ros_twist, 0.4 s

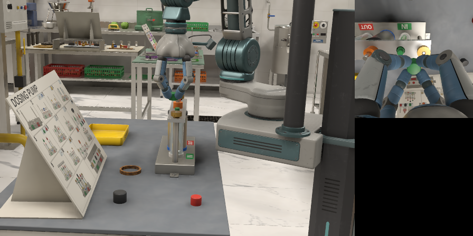R 254 250 224, 0 1 -100, 29 96 1, 19, tips 0 -19 156, 19 0 157, 0 19 157, -19 0 157. Base. Camera -407 1343 463, 49 -84 -24, -86 -51 3

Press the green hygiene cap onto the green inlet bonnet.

twist: {linear: {x: 0.012, y: -0.063, z: -0.045}, angular: {x: 0.00, y: 0.00, z: 0.00}}
gripper: {position: 0.005}
thumb: {thumb_x: 0.000, thumb_y: 0.000, thumb_z: 0.000}
index: {index_x: 0.000, index_y: 0.000, index_z: 0.000}
middle: {middle_x: 0.000, middle_y: 0.000, middle_z: 0.000}
ring: {ring_x: 0.000, ring_y: 0.000, ring_z: 0.000}
cmd_vel: {linear: {x: 0.000, y: 0.000}, angular: {z: 0.000}}
